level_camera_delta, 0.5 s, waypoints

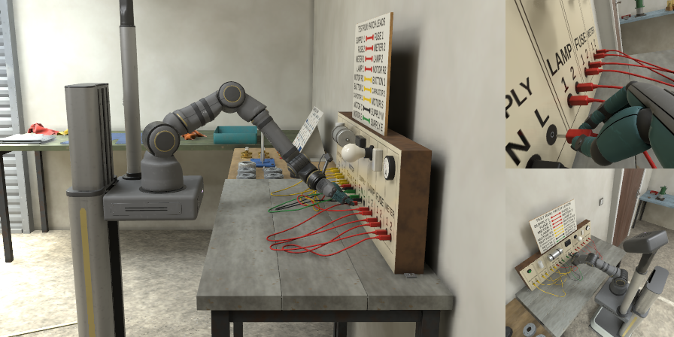R 297 422 1498, 83 54 -13, -16 0 -99, 0, tips 13 32 104, 14 49 106, 5 34 54. Base. Camera 499, 0 21 98, 100 0 0

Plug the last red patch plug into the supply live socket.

R516499500500501501500t503529485i505472485m500500501 B500500500
